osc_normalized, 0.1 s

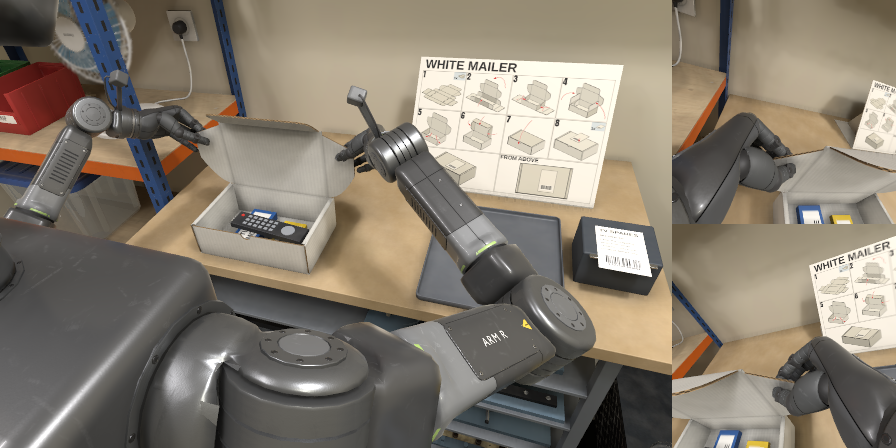R 609 -45 1040, 19 80 -57, 97 -23 2, 0, tips 15 37 124, 20 51 124, 4 52 125, -13 53 122, -28 50 110. L 609 272 1041, 19 -80 -57, -98 -22 -1, 0, tips 15 -37 124, 21 -49 125, 4 -52 124, -12 -53 121, -28 -49 109. Base. Camera -103 -316 1470, 72 31 -62, 34 -94 -7

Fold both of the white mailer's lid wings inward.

[0.000, 0.000, 0.000, 0.000, 0.000, 0.000, 0.99, 0.000, 0.000, 0.000, 0.000, 0.000, 0.000, 0.001, -0.008, -0.005, 0.000, 0.000, 0.000, 0.000, 0.000, 0.000, 0.000, 0.000, 0.000, 0.000, 0.000, 0.000, 1.00, 0.000, 0.000, 0.000, 0.000, 0.000, 0.000, 0.000, 0.000, 0.000, 0.000, 0.000, 0.000, 0.000, 0.000, 0.000, 0.000, 0.000, 0.000]
